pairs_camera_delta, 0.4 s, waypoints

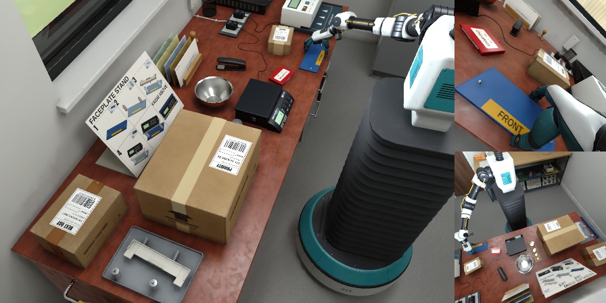R 446 -498 1998, -1 62 79, -95 -25 18, 84, tips 24 -2 124, 25 98 125, 8 96 125, -10 43 56, -22 42 51. Base. Camera 1284, -1 -62 -79

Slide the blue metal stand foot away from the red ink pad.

position x=+5 y=-7 z=+9 rotation rx=+1.0 ry=-1.7 rz=-2.0 grip=-15 thumb thumb_x=-12 thumb_y=+29 thumb_z=-1 index index_x=-1 index_y=-13 index_z=+1 middle middle_x=-1 middle_y=-12 middle_z=-1 ring ring_x=-1 ring_y=+0 ring_z=+0 little little_x=+0 little_y=+0 little_z=+0 | base forward=+0 left=+0 turn_left=+0.0
